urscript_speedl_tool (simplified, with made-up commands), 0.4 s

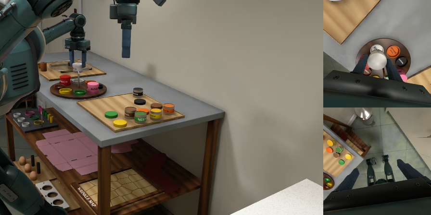R -83 200 980, 0 100 0, 8 0 -100, 110. L -376 442 1721, -1 100 0, 95 1 -31, 51. Base. Camera 1368, 2 35 94, 100 -6 0

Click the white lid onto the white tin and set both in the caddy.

right: speedl(in_tool([0.000, 0.000, 0.000, 0.00, 0.00, 0.00]), a=5)
right: rq_move(0)
left: speedl(in_tool([0.000, 0.000, 0.032, 0.00, 0.00, 0.00]), a=5)
left: rq_move(164)
set_base([0.000, 0.000, 0.000])
